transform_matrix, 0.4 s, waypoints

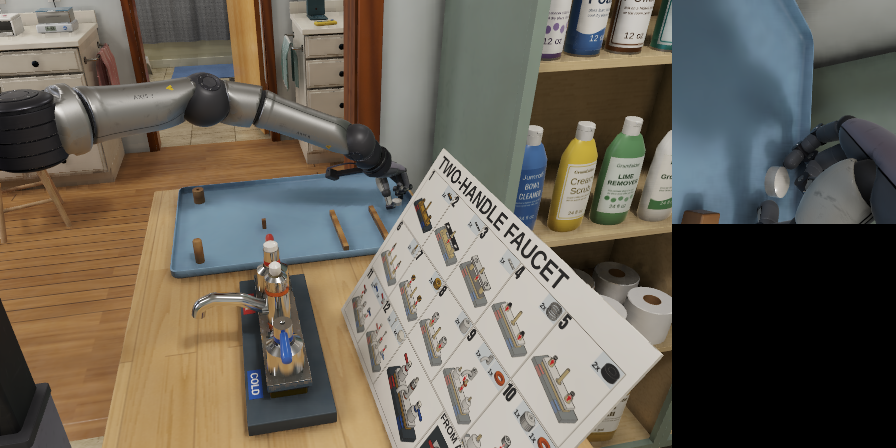R 274 -776 884, -23 -30 -93, 78 -62 0, 19, tips 13 18 91, 14 61 92, 5 36 62, -8 34 56. Base. Camera -715 -450 1438, 85 -16 -50, -19 -98 -1
matrix: 0.576 0.783 -0.235 0.274 0.725 -0.622 -0.295 -0.776 -0.377 0.000 -0.926 0.884; gripper: 0.019; thumb: 0.013 0.018 0.091; index: 0.014 0.061 0.092; middle: 0.005 0.036 0.062; ring: -0.008 0.034 0.056
base: 0.000 0.000 0.000

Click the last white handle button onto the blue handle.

matrix: 0.576 0.783 -0.234 0.275 0.725 -0.622 -0.295 -0.775 -0.377 0.000 -0.926 0.885; gripper: 0.011; thumb: 0.014 0.023 0.091; index: 0.015 0.054 0.092; ring: -0.008 0.034 0.055
